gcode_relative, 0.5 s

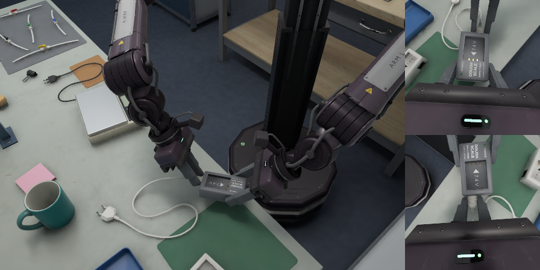R 532 -332 67, 24 44 -86, 97 -15 19, 19. L 560 -243 62, 2 -73 -68, -97 16 -19, 60. Camera 929 -256 679, -65 -9 -76, -7 100 -6

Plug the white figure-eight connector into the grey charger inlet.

T1 G91 G1 X-0.5 Y-0.4 Z0.0 A0.0 B0.0 C-0.1 S56.4
T2 G91 G1 X0.0 Y0.1 Z-0.3 A0.0 B0.0 C0.0 S49.8
